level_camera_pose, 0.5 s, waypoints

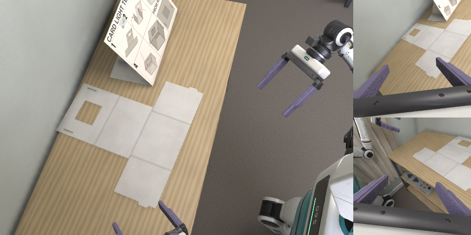R 265 944 478, -65 57 -51, -40 32 86, 128. L -140 957 124, -50 58 64, 86 24 45, 128. Base. Camera 1223, -4 91 41, 100 4 0
R566736370435557449460532586128 L465739281450558564586524545128 B500500500

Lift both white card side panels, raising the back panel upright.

B510500467
